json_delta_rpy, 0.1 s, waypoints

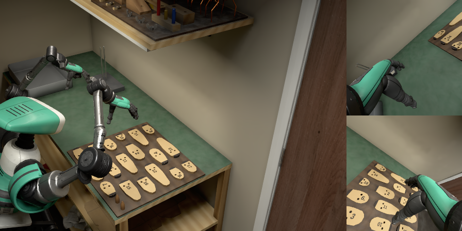R 541 -71 247, 0 0 -100, 100 0 0, 96, tips 15 -12 123, 21 106 124, 4 106 125, -13 107 122, -28 104 102. L 489 364 207, 1 -1 -100, -100 -1 -1, 96, tips 15 11 123, 23 -103 125, 6 -105 125, -10 -40 66, -21 -39 60. Base. Camera -26 -1429 1248, 44 71 -56, 86 -51 3

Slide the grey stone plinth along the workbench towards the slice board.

{"right": {"position": {"x": -0.1, "y": 0.3, "z": 0.3}}, "left": {"position": {"x": 49.7, "y": 10.8, "z": -22.1}, "rotation": {"roll": -5.1, "pitch": -3.8, "yaw": 8.4}, "grip": 0.72, "thumb": {"thumb_x": 0.0, "thumb_y": -17.3, "thumb_z": 0.8}, "index": {"index_x": 1.0, "index_y": 17.5, "index_z": 0.6}, "middle": {"middle_x": 0.0, "middle_y": 16.5, "middle_z": 0.0}, "ring": {"ring_x": 0.0, "ring_y": -0.1, "ring_z": 0.5}, "little": {"little_x": -0.2, "little_y": -0.1, "little_z": -0.4}}, "base": {"forward": 0.0, "left": 0.2, "turn_left": 0.0}}
